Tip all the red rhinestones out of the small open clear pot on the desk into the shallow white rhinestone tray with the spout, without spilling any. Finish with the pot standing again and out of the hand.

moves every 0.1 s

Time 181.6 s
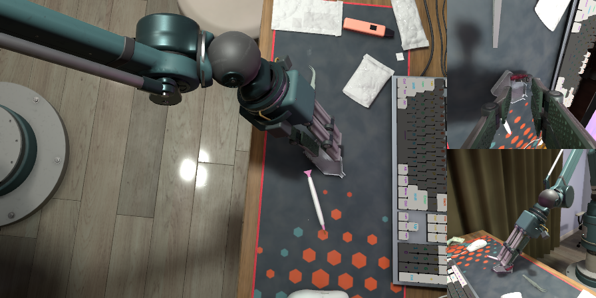C579 R552717296560575471578438501036e385564322

R500500498507503498500
R499500497512504497500
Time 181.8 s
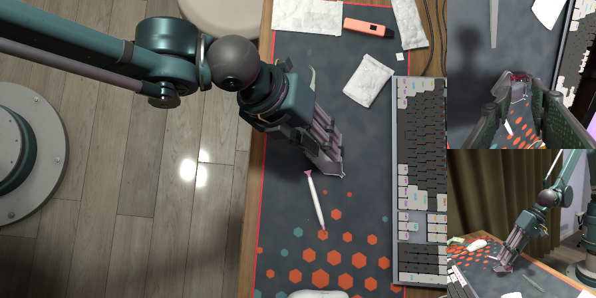C579 R552717296560575473578437497036e385564321

R499501497515504495500
R499500497517504495500
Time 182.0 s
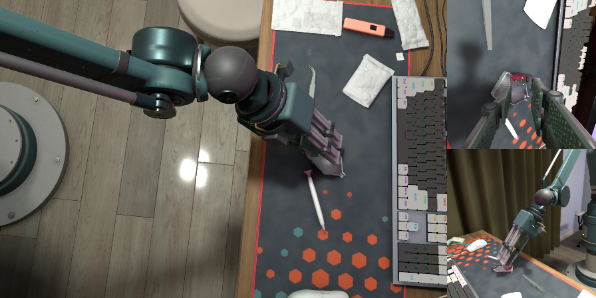C579 R552717295562576480575435486036e384563319

R499500497518503495500
R499499497518503496500
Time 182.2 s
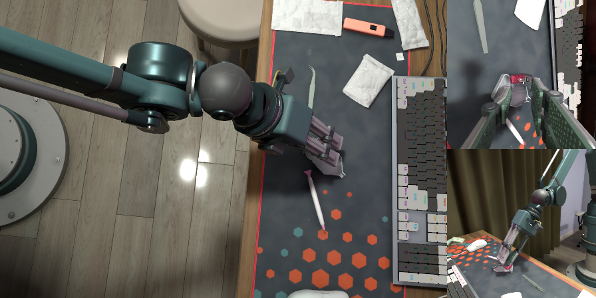C579 R552717295565575488572435475036e383563316

R499499496518504496500
R499500497518503495500
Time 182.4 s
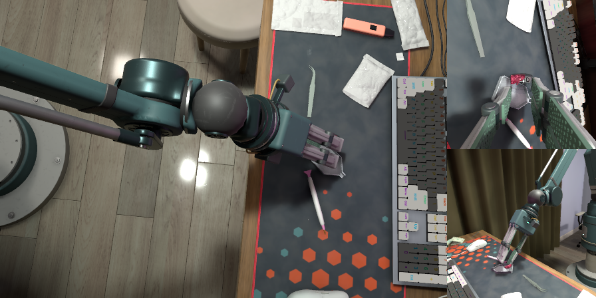C579 R552717294567574496568437464036e382562313

R499501497517502495500
R499500498516502495500
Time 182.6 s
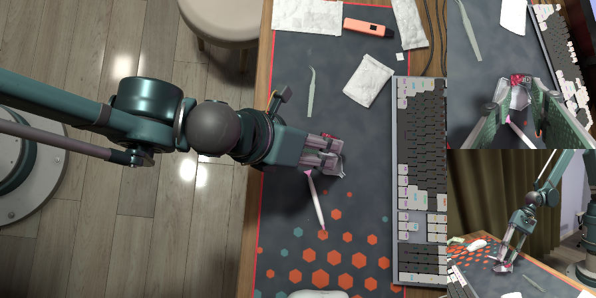C579 R552717294570571504565439454036e382563310

R499500498514502495500
R499501498513501495500
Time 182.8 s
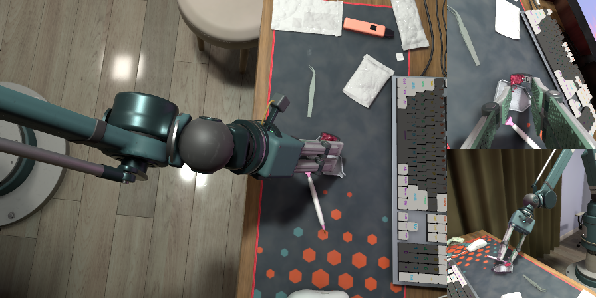C579 R551717293573568511562442447036e383563307

R500501498513501495500
R499501498513500496500
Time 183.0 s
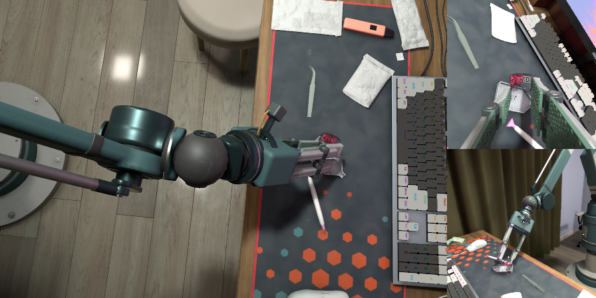C579 R551717293576563516559445440036e384565305

R500502499512500496500
R500502498512500496500
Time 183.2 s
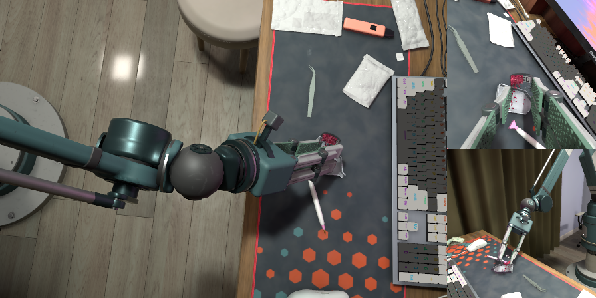C579 R551718292578559522557449435036e385566302

R499502499512500495500
R499502498512500493500
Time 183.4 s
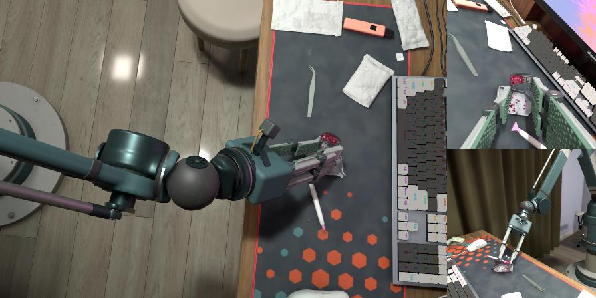C579 R551718292580554526555453431036e386568300

R500503499510499492500
R500503500509499491500
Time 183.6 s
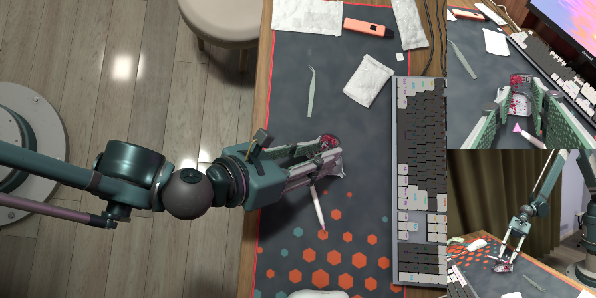C579 R551719292583546531552455427036e389571297

R499502499509499490500
R499502498509500491500
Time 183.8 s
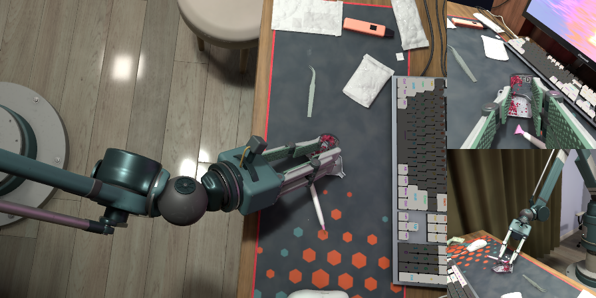C579 R551719292586538533548456424036e392574295

R499502498510500492500
R500503498511499493500
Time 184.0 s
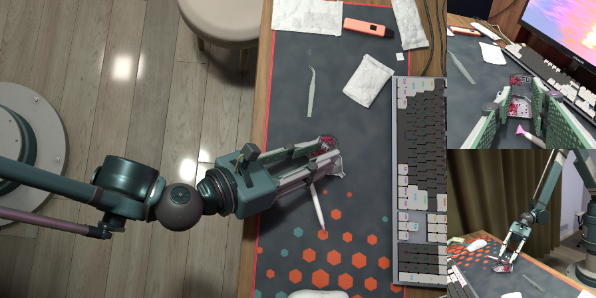C579 R550719291589530535545459421036e395578292

R500503497512499495500
R500501498514500497500
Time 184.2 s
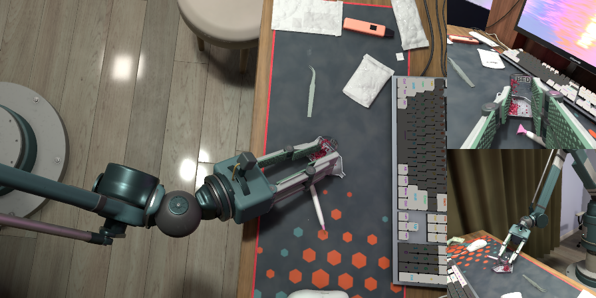C579 R550720291590522538544464418036e398582290

R499499498516501500500
R499498498517502502500
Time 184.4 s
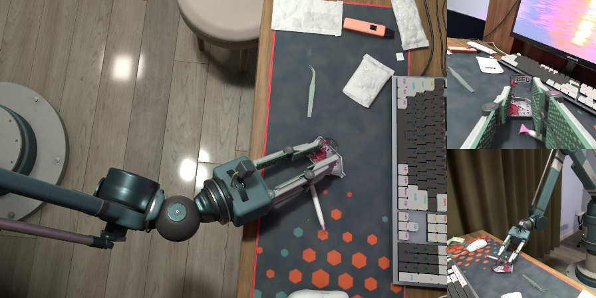C579 R550720290590517540543474413036e399585288

R499498498517502504500
R499498499517502505500
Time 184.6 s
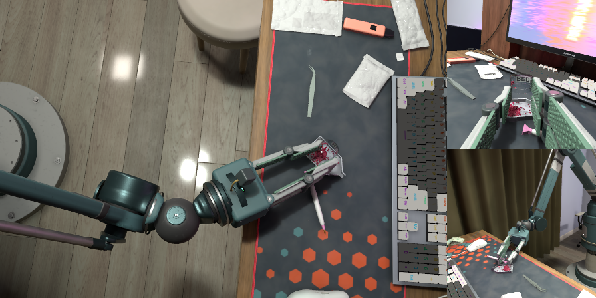C579 R550719290590514540542487410036e400586287

R498497501517502505500
R498496503517502504500
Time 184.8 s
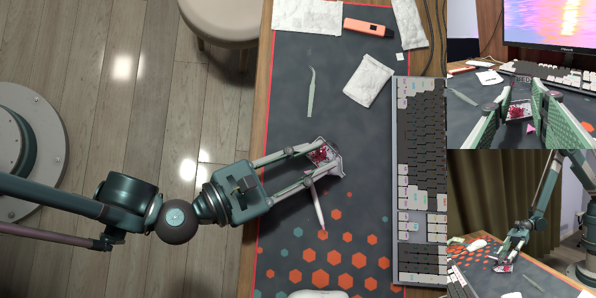C579 R550719290591512540541501409036e400586287

R498495503517502503500
R498494504517502503500
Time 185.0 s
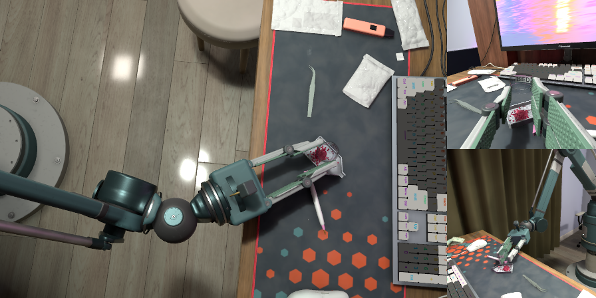C579 R549718291591509540539514409036e401587287

R499495504516501503500
R499496503512500502500
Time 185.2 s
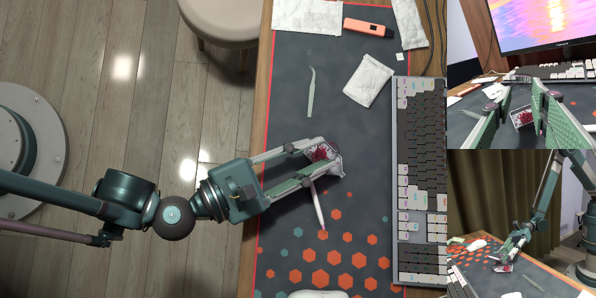C579 R549716291591506540537526411036e401587288

R499497502509500501500
hold
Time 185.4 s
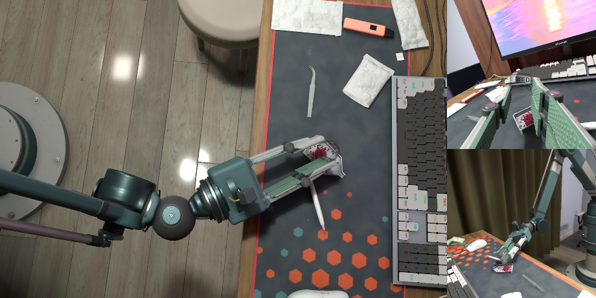C579 R549716292591504541537533413036e402588288

R500500500501500500500
hold
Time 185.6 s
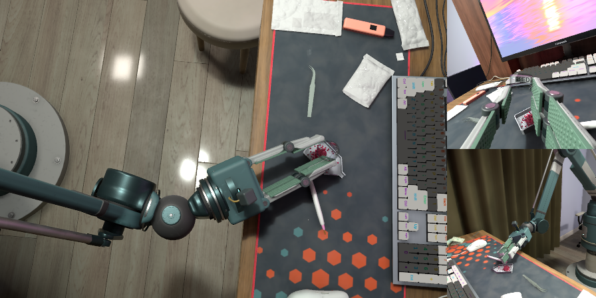C579 R549715292591504541537534414036e402588288

hold
R501500499494500499500
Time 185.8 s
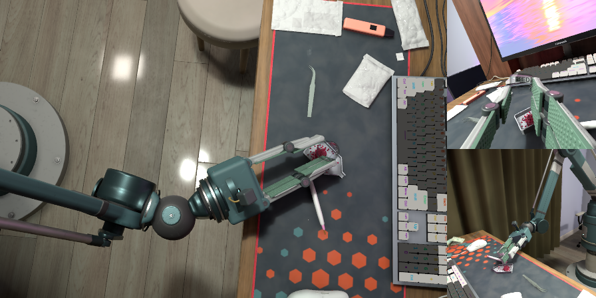C579 R549716292591504541537533413036e402588288

R501500498488499498500
R500498497480498496500
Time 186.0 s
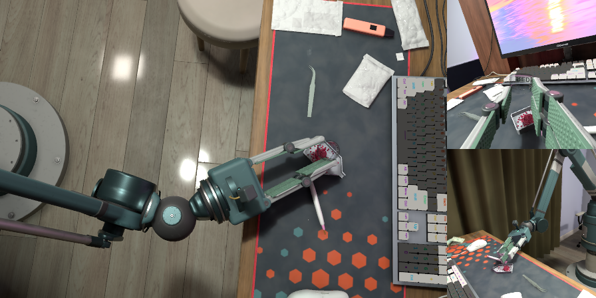C579 R549716291591507541538522410036e401587288

R501497495474498494500
R501497494470497493500
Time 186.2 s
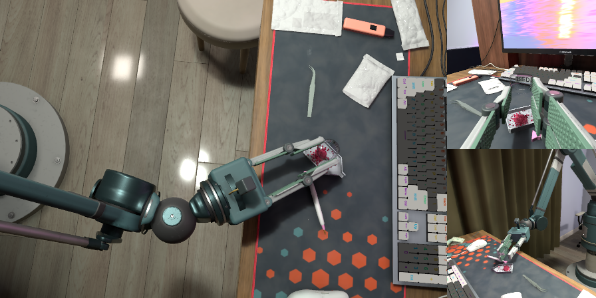C579 R549715290591512540541500409036e399584288

R502499494469496493500
R501497495469496497500
